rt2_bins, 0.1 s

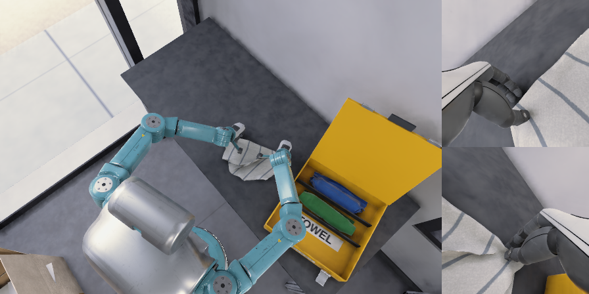R 674 -108 25, 0 0 -100, 99 17 0, 0, tips 15 39 125, 21 51 126, 7 53 126. L 626 101 16, 0 -1 -100, -99 -13 0, 28, tips 15 -25 124, 21 -68 126, 4 -68 126. Base. Camera 138 -251 1339, 28 27 -92, 62 -79 -4

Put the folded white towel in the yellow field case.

0 128 128 128 128 128 128 255 128 128 128 128 128 128 128 128 128 128 128 128 128 128 128 195 128 126 128 128 130 128 128 130 128 128 128 128
